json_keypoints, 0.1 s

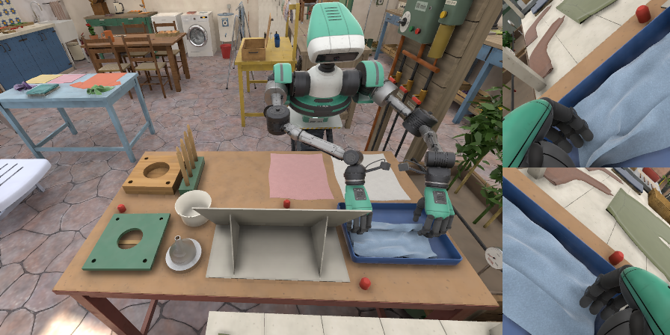R 718 17 35, 5 3 -100, 100 4 5, 43, tips 15 18 124, 21 76 125, 4 76 125, -13 76 122, -28 79 109. L 731 212 36, 1 -3 -100, -99 13 -1, 41, tips 15 -19 124, 21 -75 125, 4 -75 125, -12 -75 122, -28 -77 109. Base. Camera 1224 -306 696, -77 -4 -63, -2 100 -3
{"right": {"points": [712.1, 13.6, 154.6, 686.9, 15.4, 33.2, 749.9, 17.9, 36.5], "thumb": [15.1, 17.7, 124.4], "index": [21.0, 75.9, 125.2], "middle": [4.1, 75.9, 124.8], "ring": [-12.5, 76.2, 121.9], "little": [-27.7, 78.7, 109.2]}, "left": {"points": [729.7, 215.4, 156.4, 700.5, 215.3, 36.1, 760.7, 207.7, 36.8], "thumb": [15.0, -19.1, 124.0], "index": [20.8, -74.6, 125.4], "middle": [4.2, -74.9, 125.2], "ring": [-12.3, -75.4, 121.6], "little": [-27.5, -77.1, 109.3]}, "base": [0.0, 0.0, 0.000]}

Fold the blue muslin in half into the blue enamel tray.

{"right": {"points": [712.4, 13.7, 142.4, 687.4, 15.6, 20.9, 750.4, 18.1, 24.4], "thumb": [15.2, 18.3, 124.6], "index": [20.9, 76.1, 125.2], "middle": [4.1, 76.0, 124.7], "ring": [-12.5, 76.0, 121.9], "little": [-27.6, 78.6, 109.2]}, "left": {"points": [730.1, 215.4, 147.3, 701.0, 215.4, 27.0, 761.2, 207.8, 27.7], "thumb": [15.2, -19.0, 124.0], "index": [20.7, -74.8, 125.2], "middle": [4.2, -74.4, 125.4], "ring": [-12.4, -75.7, 121.5], "little": [-27.5, -76.9, 109.3]}, "base": [0.0, 0.1, 0.000]}
